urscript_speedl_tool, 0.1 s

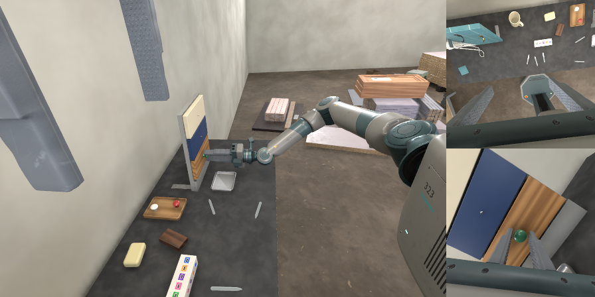R -117 582 921, -99 0 16, 6 93 37, 37. L -86 66 171, 0 100 0, 16 0 99, 128. Base. Camera 691, -4 51 86, 100 8 0

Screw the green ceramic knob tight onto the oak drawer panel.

speedl(in_tool([0.000, 0.005, -0.001, 0.01, 0.01, -2.07]), a=5) # right
rq_move(182) # right
speedl(in_tool([0.000, 0.000, 0.000, 0.00, 0.00, 0.00]), a=5) # left
rq_move(0) # left
set_base([0.000, 0.000, 0.00])
